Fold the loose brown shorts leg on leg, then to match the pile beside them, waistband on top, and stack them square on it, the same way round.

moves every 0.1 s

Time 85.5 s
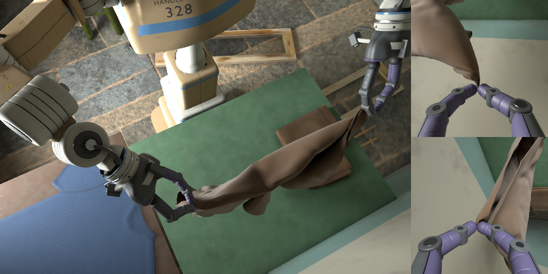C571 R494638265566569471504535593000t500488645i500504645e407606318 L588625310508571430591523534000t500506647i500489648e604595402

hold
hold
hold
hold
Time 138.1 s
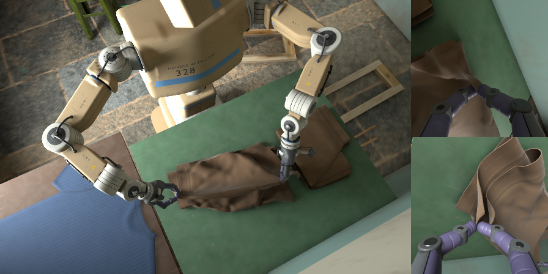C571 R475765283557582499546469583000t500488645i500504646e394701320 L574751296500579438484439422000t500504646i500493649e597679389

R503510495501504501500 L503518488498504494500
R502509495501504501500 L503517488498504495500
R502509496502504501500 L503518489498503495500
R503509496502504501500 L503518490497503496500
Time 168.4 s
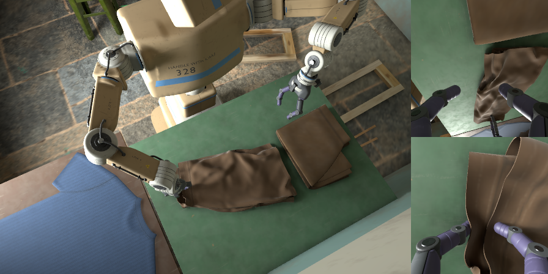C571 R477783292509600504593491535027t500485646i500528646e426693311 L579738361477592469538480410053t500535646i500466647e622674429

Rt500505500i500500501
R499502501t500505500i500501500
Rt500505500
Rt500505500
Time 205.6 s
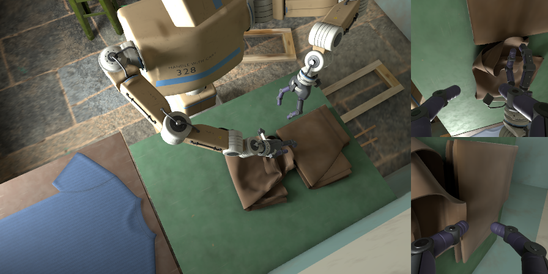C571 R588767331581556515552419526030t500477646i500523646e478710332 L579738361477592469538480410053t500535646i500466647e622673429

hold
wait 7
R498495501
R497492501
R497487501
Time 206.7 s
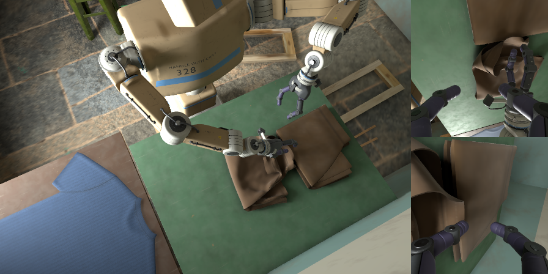C571 R589766331581556515552418526030t500477646i500523646e477709331 L579738361477592469538480410053t500535646i500466647e622673429

R496482501499500501500
R494476501499500502500
R492471500499501503500e497476494
R490470498499501503500e496473494
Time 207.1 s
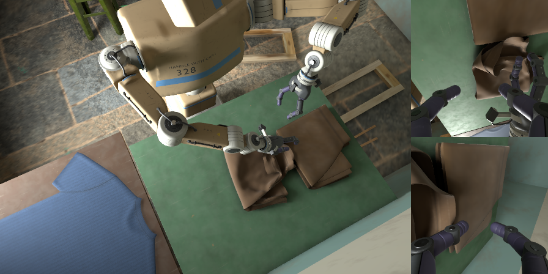C571 R587756330580558513554420527030t500477646i500523646e475702328 L579738361477592469538480410053t500535646i500466647e622673429

R487472497498500504500
R484474494497499504500
R480478492495498504500
R476481489493497504500
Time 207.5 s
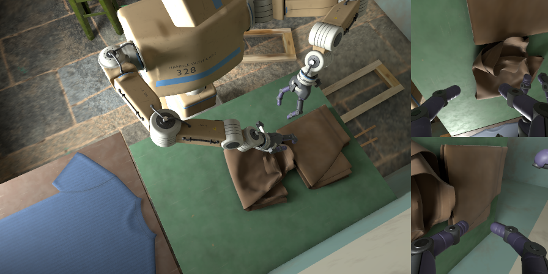C571 R580746328576564511558425531030t500477646i500523646e471691325 L579738361477592469538480410053t500535646i500466647e622673429

R471481487491496504500
R468483485490495504500
R465484483488494505500
R464486482487492505500
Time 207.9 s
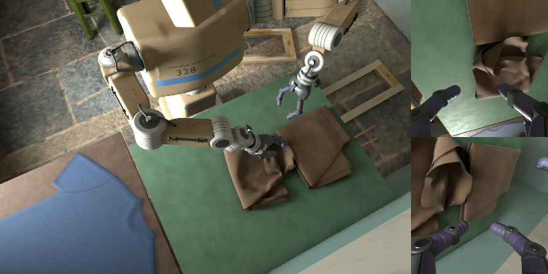C571 R569740322573568506560433544030t500477646i500523646e461682321 L579738361477592469538480410053t500535646i500466647e622673429

R463487481487491505500e477476496
R465490482487491505500e479479498
R466492482487491505500
R468495483488491505500
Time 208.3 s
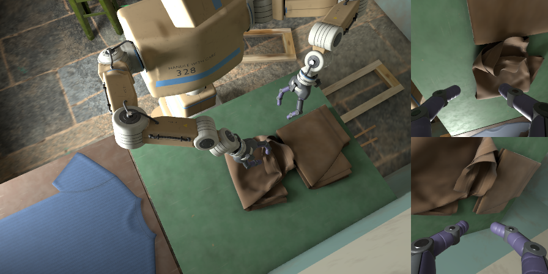C571 R552735313566575500556450565030t500477646i500523646e450673319 L579738361477592469538480410053t500535646i500466647e622674429

R470496484488491506500
R472498485488491506500
R475499487489490505500
R475500487489489505500
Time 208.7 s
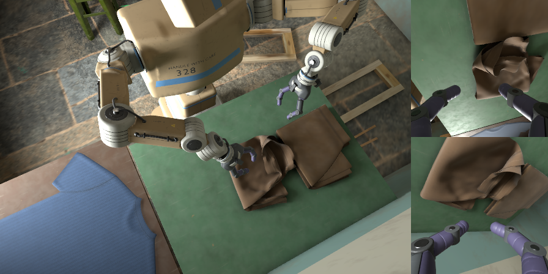C571 R541735306561579496551465579030t500477646i500523646e443668319 L579738361477592469538480410053t500535646i500466647e622674429

R475502486488489506500
R477503487488489506500e493492502
R477504486488488506500e493492502
R478505487488487506500e494494502
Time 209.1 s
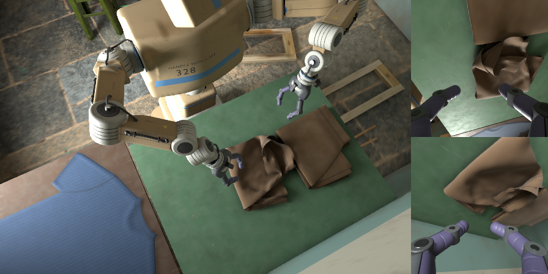C571 R530737299555583491536486592030t500477646i500523646e438665319 L579738361477592469538480410053t500535646i500466647e622673429

R478506488489487506500e494496501
R481507489490488505500e496498501
R484507490491489505500
R487506492492491504500
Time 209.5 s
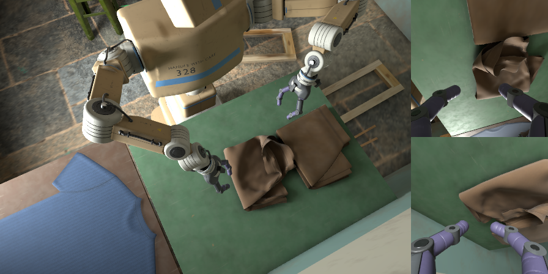C571 R523740295550586488520501598030t500477646i500523646e435663320 L579738361477592469538480410053t500535646i500466647e622674429

R490504495494493503500
R493503497496495502500
R496501498
R497500500499499501500
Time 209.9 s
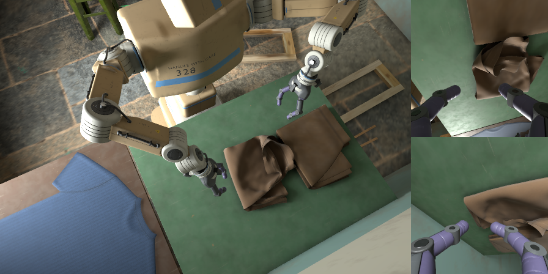C571 R519742292548587486510510599030t500477646i500523646e434663320 L579738361477592469538480410053t500535646i500466647e622674429

hold
hold
hold
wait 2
R500499500
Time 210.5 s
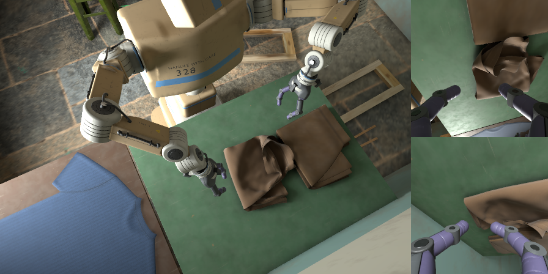C571 R519742292548587486510510599030t500477646i500523646e435663320 L579738361477592469538480410053t500535646i500466647e622674429

hold
hold
hold
L499498500500499500500t500489500i500511500
L499499499500498500500t500494499i500509498
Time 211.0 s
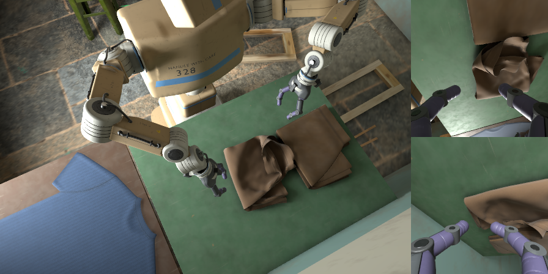C571 R519742292548587486510510599030t500477646i500523646e435663320 L579738361477592469539480410050t500533646i500467647e622674429

L498499497501497500500t500497500i500504500
L498499496501495501500t500495500i500505500
L498499494501493501500t500491498i500512497
L497499492501492501500t500497500i500504500
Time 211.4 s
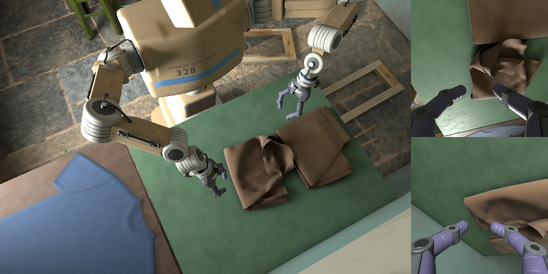C571 R519742292548587486510510599030t500477646i500523646e435663320 L579738359478593469544481412036t500527646i500474646e621673427

L497500490502490501500t500494499i500509498
L497501488502488501500t500487496i500517494
L496502487502487502500t500498500i500503500
L496503487502487502500t500505502i500492503
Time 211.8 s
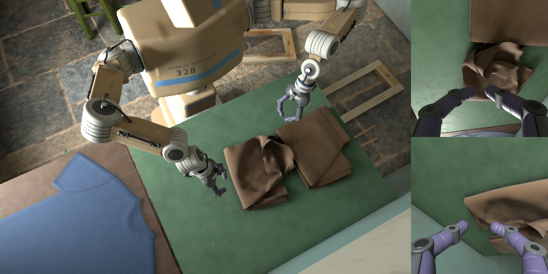C571 R519742292547587486510510599030t500477646i500523646e435663320 L578739353481593469560486421008t500514643i500490642e619673421

L496504486502487502500
L496504486502487502500
L496504485502486502500
L496505485501486502500i500499500
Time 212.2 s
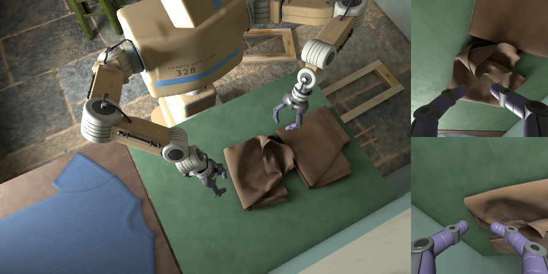C571 R519742292547587486510510599030t500477646i500523646e435663320 L576741346485594469575491435030t500524646i500477647e616673413

L496506485501486502500
L496506486502487502500
L496507486502487502500
L496507484501486502500
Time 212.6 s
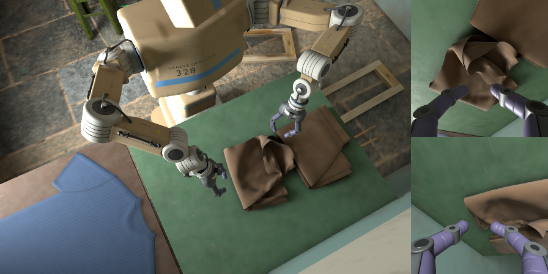C571 R519742292548587486510510599030t500477646i500523646e435663320 L575745339488594469587495452030t500524646i500477647e612674406

L495507484501486502500
L495508485502487502500e487502482
L495508485502487502500
L495508484501486502500
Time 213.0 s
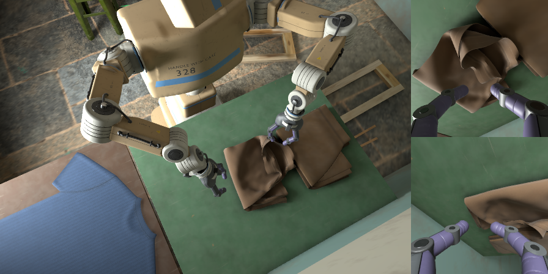C571 R519742292548587486510510599030t500477646i500523646e435663320 L574748333491595470595499468030t500524646i500477647e607675399

L495510482502484503500
L495512481502484503500
L494514480502483503500
L493516479502482503500
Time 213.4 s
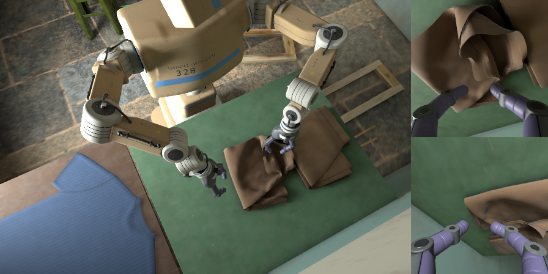C571 R519742292548587486510510599030t500477646i500523646e435663320 L571754323494596472600504495030t500524646i500477647e600679390

L493518479502483503500
L494518481501485502500
L494520484501488502500
L495521487501491501500
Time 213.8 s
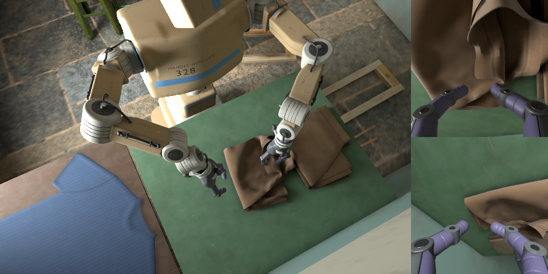C571 R519742292548587486510510599030t500477646i500523646e435663320 L569764314496597474598508518030t500524646i500477647e590686382

L497521492500495500500
L497520496499498500500
L498519498
L499518500
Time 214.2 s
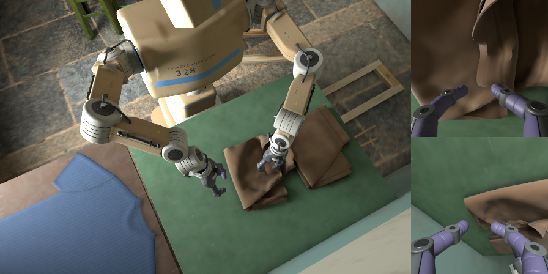C571 R519742292548587486510510599030t500477646i500523646e435663320 L567772311497597474597509523030t500524646i500477647e586692379

L499514501
L500512501
L500507501
L500504502
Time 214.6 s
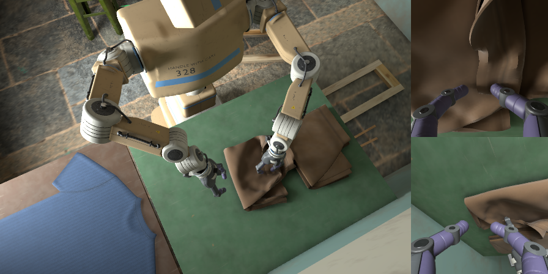C571 R519742292548587486510510599030t500477646i500523646e435663320 L567779311497597474597509523030t500524646i500477647e585696379

hold
hold
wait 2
Lt500495500i500505500
hold
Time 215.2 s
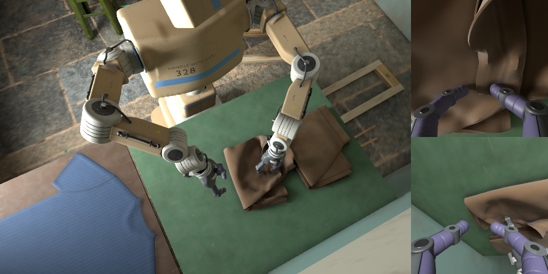C571 R519742292548587486510510599030t500477646i500523646e435663320 L567779311497597474597509522029t500523646i500477647e585696379

Lt500495500i500505500
Lt500495500i500505500
Lt500495500i500505500
Lt500495500i500505500
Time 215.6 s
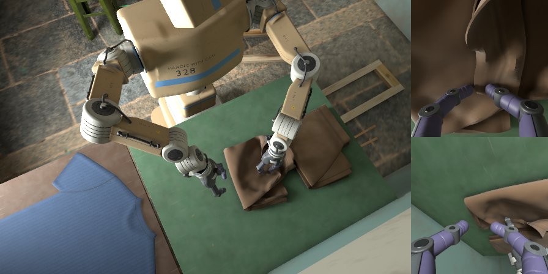C571 R519742292548587486510510599030t500477646i500523646e435663320 L567779311497597474597509522015t500516646i500484647e585696379

Lt500494500i500506500
Lt500494500i500506500
Lt500494500i500506500
Lt500494500i500506500
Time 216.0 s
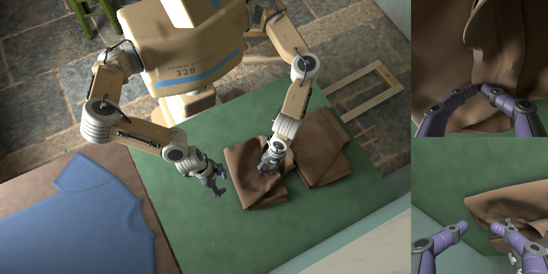C571 R519742292548587486510510599030t500477646i500523646e435663320 L567779311497597474597509522004t500510646i500490647e585696379

Lt500494500i500506500
Lt500494500i500506500
Lt500494499i500507499
Lt500494497i500509496
Lt500484491i500523487
Lt500475485i500535476
Lt500472483i500539473
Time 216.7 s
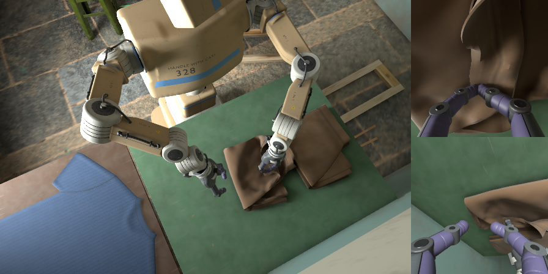C571 R519742292548587486510510599030t500477646i500523646e435663320 L567779311497597474597509522000t500504646i500494648e585696379

Lt500473483
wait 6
L500496502
L501494503
L503491504500500501500
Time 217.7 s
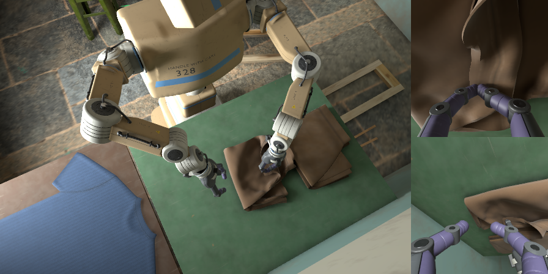C571 R519742292548587486510510599030t500477646i500523646e435663320 L568778311497597474597509522000t500504646i500494648e586695379

L504490504
L503489504499500501500
L503489504
L503491504
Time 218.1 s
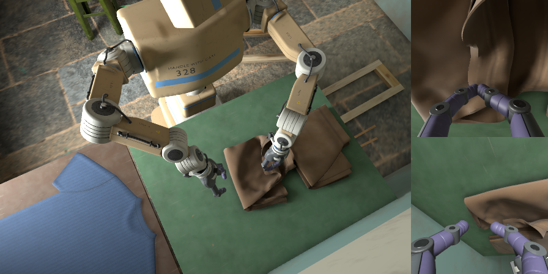C571 R519742292548587486510510599030t500477646i500523646e435663320 L569774312496596473597510522000t500504646i500494648e589693381

L502493503
L501495503500500501500t500501500i500502499
hold
Lt500500499i500504498
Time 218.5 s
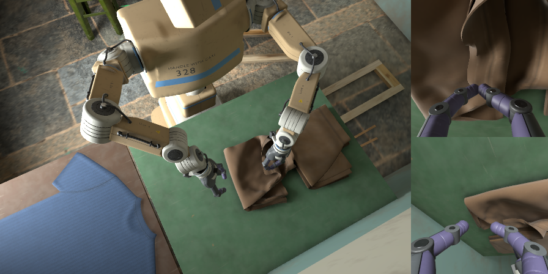C571 R519742292548587486510510599030t500477646i500523646e435663320 L570773313495596473597511522000t500506647i500493648e590692381

Lt500491496i500515493
Lt500490495i500516492
Lt500492496i500513494
Lt500498499i500505498
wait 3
Lt500498498i500504497
hold
Lt500497498i500505497
Rt500490500i500510500 Lt500498499i500504498
R500498502499499500500t500486500i500513500 L499498501t500510501i500492501
R501499501498498500500t500488500 L499497502t500521501i500476501
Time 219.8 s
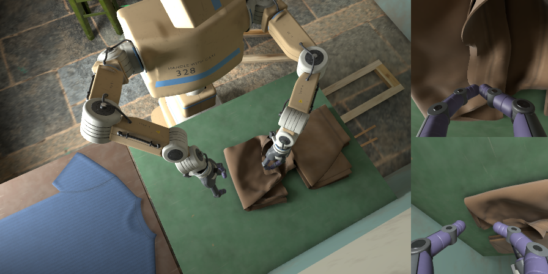C571 R519742292548587486510510599038t500473646i500527647e435663320 L570773313495596473597511522000t500507646i500493647e590692381

R501499501497497501500 L498496502t500524500i500470500
R501499501496495501500 L498495502499500499500t500523499
R502499501495493501500 L497494503499501499500t500514499
R502499501494492502500 L497493503
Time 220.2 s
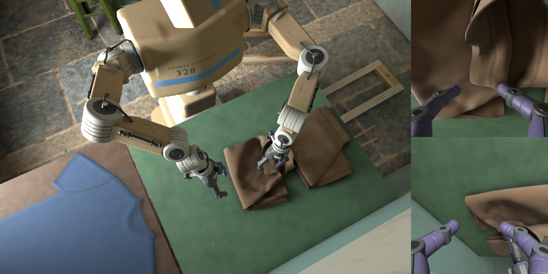C571 R520742292548587485504515599055t500464646i500536646e436662320 L569771313496596472597510522051t500533646i500466647e590691381

R503499500492491503500 L496491503499501499500t500502500e499492500
R504500500491489503500e508503499 L495491503499502499500
R504502500490487503500e507505498 L494491504499502499500
R504502500489487503500e509502500 L493491504498502499500t500499501i500501500
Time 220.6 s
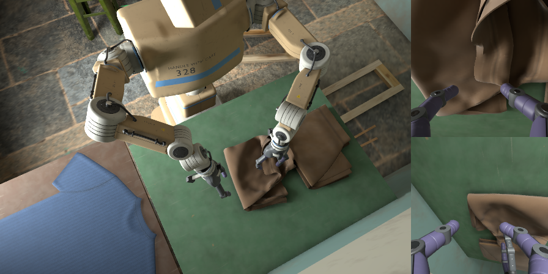C571 R521743291547587482488527596056t500464646i500536646e438662321 L567768314497596471598509520058t500537646i500463647e590688382

R504503500489487504500e511502501 L492492504
R505502500489487504500e511500502 L492492504498501499500t500499500
R505503499489487504500e512501502 L492493504498502499500
R505503499489487505500e510506499 L492493504498502499500
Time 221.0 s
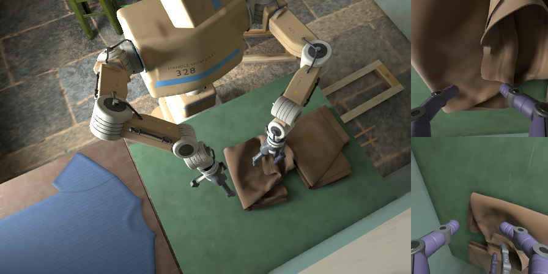C571 R524745290545586476465542584056t500464646i500536646e442662322 L563765315497595468598508517056t500536646i500463647e591686383

R505504500490487505500e509508498 L491494505498502499500
R505505500490487505500 L491495505498502499500
R505504499490487505500 L491495505498502498500
R506504499489487505500e510506500 L490496505498502498500
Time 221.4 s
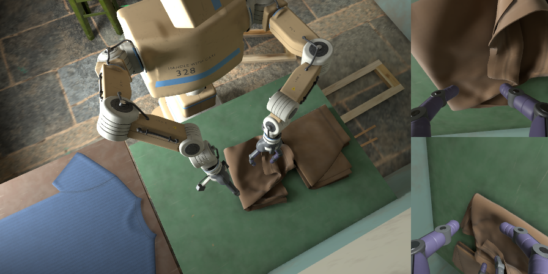C571 R526747289544586472446550567056t500464646i500536646e446663322 L560763316498594466599507514056t500536646i500464647e591685383

R506504500489487505500e509509498 L490497505498502499500
R505505500490487505500e511506500 L490497505498502499500
R506505500490487505500e512504502 L490497505498502498500
R506505499489487506500e513507501 L489498506498502498500
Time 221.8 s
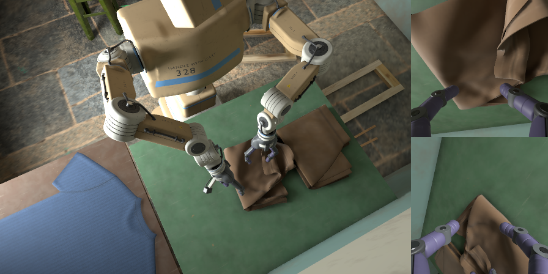C571 R529750288543584468430554547056t500464646i500536646e450665322 L556762318500593463599505510056t500536646i500464647e590684383

R506506499490488506500e511510499 L489499506498502499500
R506506499490488506500e509512498 L488500505498502499500
R506507500490487506500e510511499 L487501505498502498500
R506508500490487507500e511510500 L487501506498502498500
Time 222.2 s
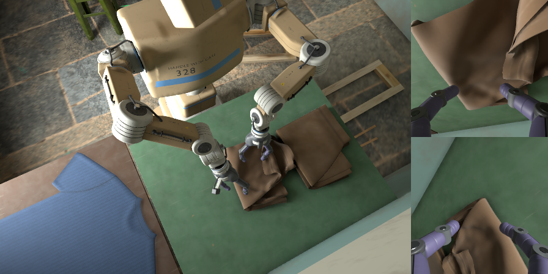C571 R531753288542583463419552527056t500464646i500536646e454669322 L551763319500592460600503508056t500536646i500464647e588684382

R507508499490488507500e512512500 L487501507498503498500
R507510499490488507500e512514500 L486503507497503498500
R507510499490488507500e512511502 L486504507497502498500
R507511499490487507500e513512502 L486504507497502498500
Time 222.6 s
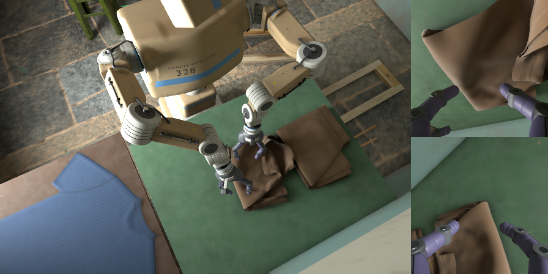C571 R534757287540582459411545503056t500464646i500536646e459673322 L546764322502590457600500504056t500536646i500464647e586685380

R507511499490487507500e511514501 L485504507497503497500
R507512499490488507500e511518500 L484505508497503497500
R508512499490489507500e513517502 L484505508498502498500
R508512499490489507500e514514504 L484506507498502498500
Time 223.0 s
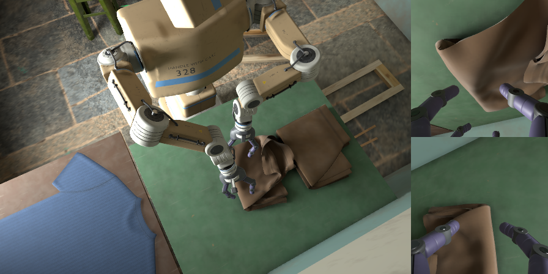C571 R539764285539580454408532477056t500464646i500536646e464679323 L538767325503588452600496500056t500536646i500464647e581686378

R506511499491489507500e512512504 L485506507497502497500
R506511500492490507500e512514504 L486506508497502497500
R505510500493492506500e510515503 L488505507498502498500
R505507500494493505500e508512503 L489505505498502499500e490500497
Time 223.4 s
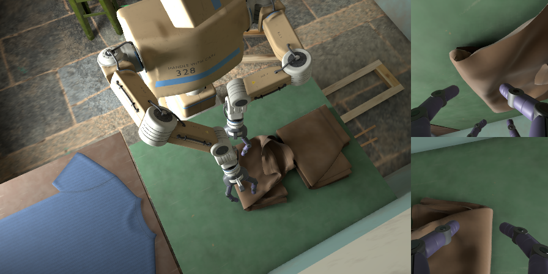C571 R541769284538578450410518460056t500464646i500536646e468684324 L532770327505586449600492497056t500536646i500464647e575688375

R504505500495494504500e506510502 L491504504e490496498
R502504501497496503500e505510501 L494502504499501499500
R501502500498498502500e503508501 L496501503
R501500500
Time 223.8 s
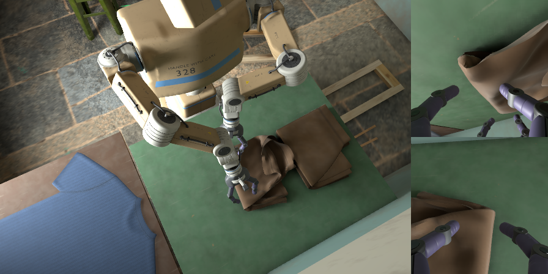C571 R543772284537578449412512454056t500464646i500536646e470688325 L530772328505585448599491495056t500536646i500464647e571687375

R500499501
L499498501
hold
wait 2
R500501501 L500501501
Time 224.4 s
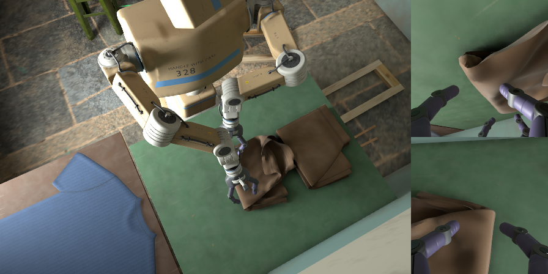C571 R543772284537577449412511454056t500464646i500536646e470688325 L529772328505585448599491495056t500536646i500464647e571687374

R500504502499499500500 L500504501
R499507502 L500507501
R499509502 L501509501499500499500
R500509502 L501510501
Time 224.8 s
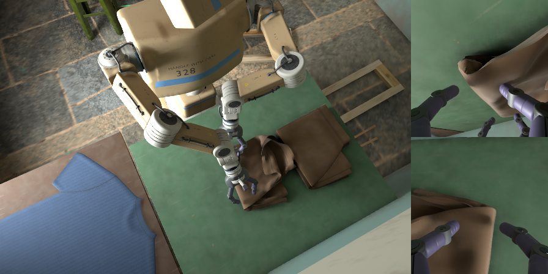C571 R543775284537577448412511453056t500464646i500536646e471690325 L530775328506585447599491495056t500536646i500464647e571690374

R500509503e500513498 L500509501
R500510503e498516497 L501509501
R499509502e498515498 L501510500
R499508501e499510499 L501508500
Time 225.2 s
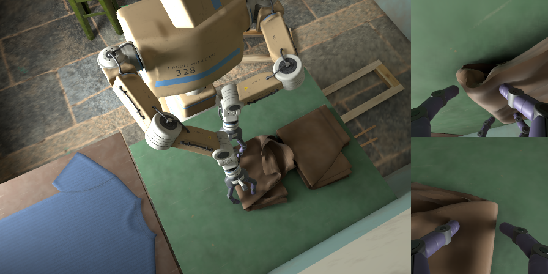C571 R543780285537577449412511453056t500464646i500536646e470696324 L530780328506585447599490496056t500536646i500464647e570693374

R500504501 L500505501
R500502502
Lt500501501
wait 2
Lt500501500
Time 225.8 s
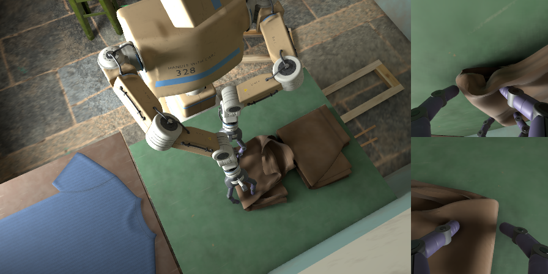C571 R543782285538577448412511453056t500464646i500536646e471697324 L530781328506584447599490495056t500537646i500464647e570694374

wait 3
R500499500 L500500501
R500500500 L500501500
R500501500
R501501499 Lt500501500
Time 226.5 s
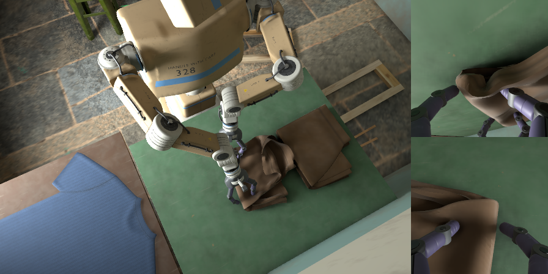C571 R543782284538577448412511453056t500464646i500536646e471697325 L530782328506584447599490495057t500537646i500464647e570694374

R501501499 L500500501
R501501500 L500501500
R501501500
R500501500
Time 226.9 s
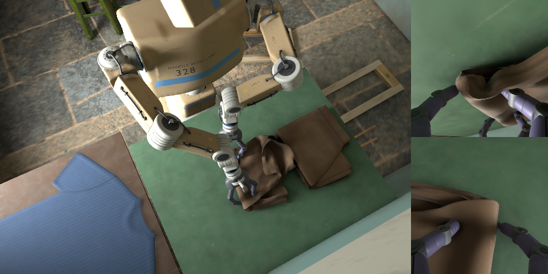C571 R544783284538577448412511453056t500464646i500536646e471698325 L530782327506584447599490496057t500537646i500464647e570695374

R500501500t500499500 L500501501
hold
R500502500 L500501500
Ri500501501
hold
Lt500500501
hold
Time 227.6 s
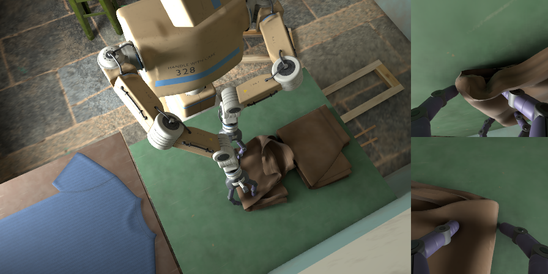C571 R544783284537577448412511453056t500463646i500535646e472699325 L530782327507584447599490496057t500537646i500464647e570695374

hold
Rt500500501
Rt500505500i500496501 Lt500495500i500505500
hold
Rt500505500i500495501 Lt500495500i500505500
Rt500505500i500495500 Lt500494500i500505500
Rt500505500i500495500 Li500506500
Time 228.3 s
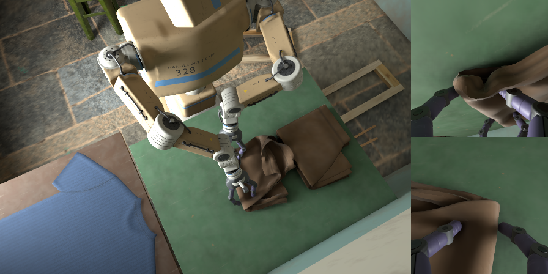C571 R544783283537577448412511453050t500467646i500533647e472699325 L530782327507584447599489496048t500533646i500469647e570695374

Rt500505500i500495500 Lt500494500
Rt500505500i500501500 L498501501t500499500i500506500
Rt500505500i500501500 Li500506500
Rt500506500 Li500506500
